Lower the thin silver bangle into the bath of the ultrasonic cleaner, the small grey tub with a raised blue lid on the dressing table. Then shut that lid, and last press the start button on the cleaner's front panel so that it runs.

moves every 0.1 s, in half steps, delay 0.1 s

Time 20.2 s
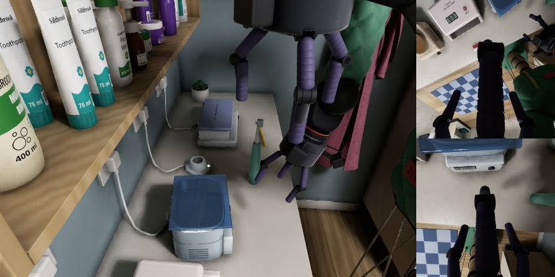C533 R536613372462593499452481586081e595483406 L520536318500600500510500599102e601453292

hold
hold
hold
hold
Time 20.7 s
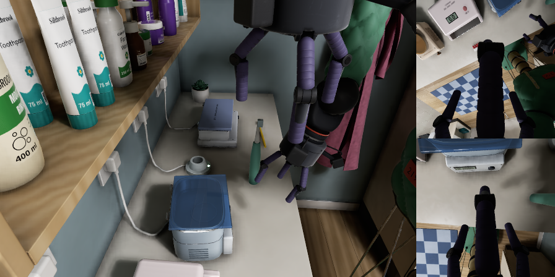C533 R536613372462593499452481586081e595483406 L520536318500600500510500599102e601453292

done
